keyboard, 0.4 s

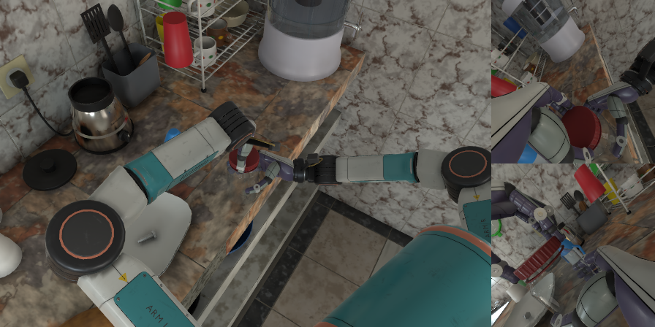R 18 817 597, -83 16 -54, -54 -1 84, 74, tips 16 6 123, 21 97 121, 4 92 123, -12 94 121, -28 90 104. L 22 734 601, 0 100 -4, -17 -4 -99, 62, tips 16 -9 123, 21 -86 123, 3 -85 123, -12 -77 119, -27 -80 107. Camera 886, 3 79 62, 100 -4 0

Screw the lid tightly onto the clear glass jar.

R> r1 q6 x15 L> d1 i1 e38 x15 thumb -2 0 0 ring -1 -1 1
